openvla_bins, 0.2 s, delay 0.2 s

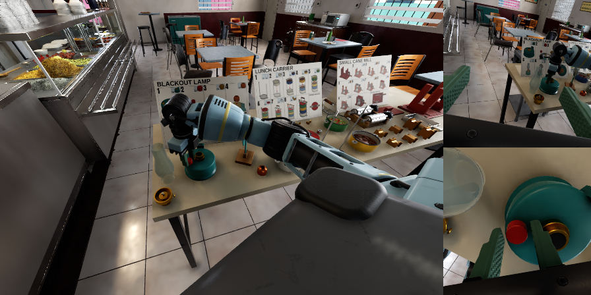R -122 44 616, 1 73 68, 40 -62 67, 34. L -424 194 7, 9 -62 78, 99 9 -4, 110. Base. Head -36 42. Camera 1371, 0 -74 -67

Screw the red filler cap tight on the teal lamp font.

128 128 128 127 71 75 78 128 128 128 128 128 128 255 128 128 128 128 128
